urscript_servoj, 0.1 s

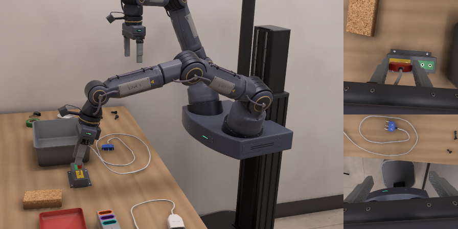R joints -30 24 4 72 -18 95 34, 440 -69 347, 0 0 -100, 0 -100 0, 110. L joints -2 66 -1 37 -18 61 -4, 742 193 91, 30 -5 -95, -18 -98 0, 45. Torso joints 478. Camera 1097 1518 710, -44 -84 -33, -89 45 3
servoj([-0.5196, 0.4194, 0.0744, 1.2581, -0.3210, 1.6614, 0.5940]) # right
rq_move(0) # right
servoj([-0.0406, 1.1450, -0.0117, 0.6433, -0.3225, 1.0665, -0.0783]) # left
rq_move(150) # left
set_torso([0.478])

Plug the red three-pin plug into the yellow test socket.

servoj([-0.0401, 1.1461, -0.0118, 0.6437, -0.3223, 1.0654, -0.0782]) # left
rq_move(173) # left
